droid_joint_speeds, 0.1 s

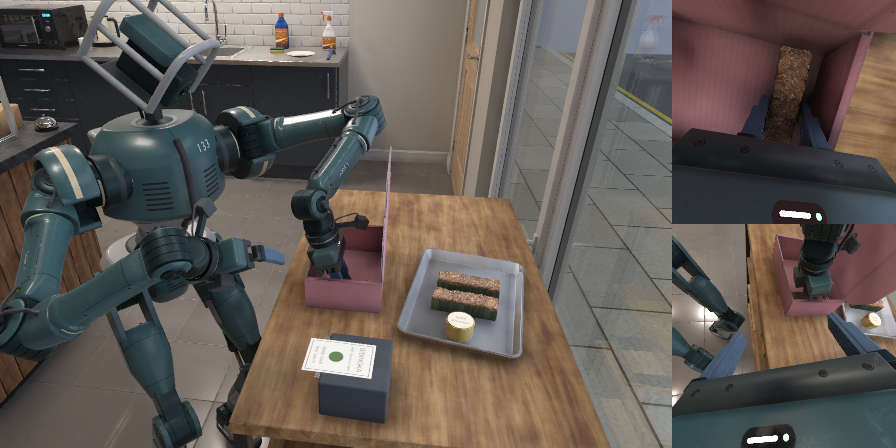R joints 63 31 -41 95 -69 89 -79, 442 -44 173, -23 78 -58, 72 54 43, 110. L joints 111 35 -118 114 81 -78 -63, 457 179 30, 26 23 -94, 63 -77 -1, 39. Torso joints 330. Base. Camera 1079 -431 662, -64 60 -48, 68 73 0

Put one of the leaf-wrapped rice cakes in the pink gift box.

[0.00, 0.00, 0.00, 0.00, 0.00, 0.00, 0.00, 0.00, 0.00, 0.00, 0.00, 0.00, 0.00, 0.00, 0.00, 0.56, 0.000, 0.000, 0.000, 0.00]
